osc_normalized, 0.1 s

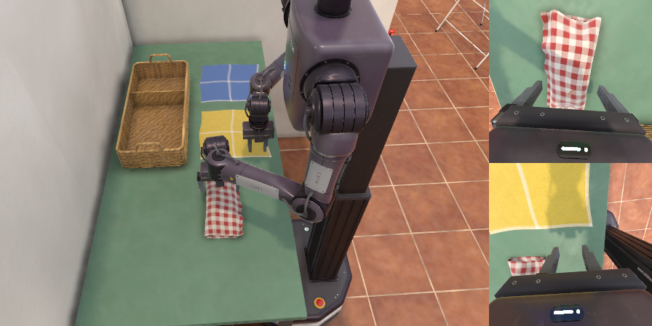R 188 -183 87, 0 0 -100, -100 0 0, 44. L 331 7 97, 0 0 -100, 100 0 0, 110. Base. Camera 284 781 1149, -3 -64 -76, -100 5 0

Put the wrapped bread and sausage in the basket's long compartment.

[0.000, 0.000, 0.000, 0.000, 0.000, 0.000, 0.19, -0.005, 0.001, -0.029, 0.000, 0.000, 0.000, -1.00, 0.000, 0.000, 0.000]
